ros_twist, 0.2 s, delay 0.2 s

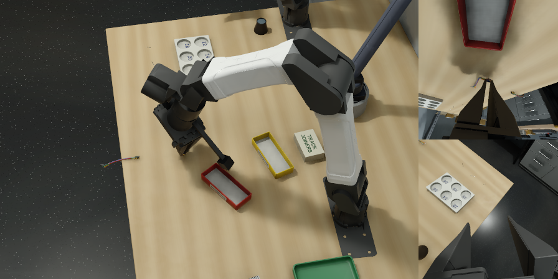R 312 -345 119, 58 33 -74, 74 -60 31, 75. L 386 118 28, 22 -31 -92, 85 52 3, 9. Camera 420 1035 1223, -6 -62 -78, -99 11 -1

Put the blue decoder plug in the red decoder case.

right_twist: {linear: {x: 0.000, y: 0.000, z: 0.000}, angular: {x: 0.00, y: 0.00, z: 0.00}}
right_gripper: {position: 0.075}
left_twist: {linear: {x: -0.125, y: 0.135, z: 0.060}, angular: {x: 0.01, y: 0.05, z: 0.76}}
left_gripper: {position: 0.005}
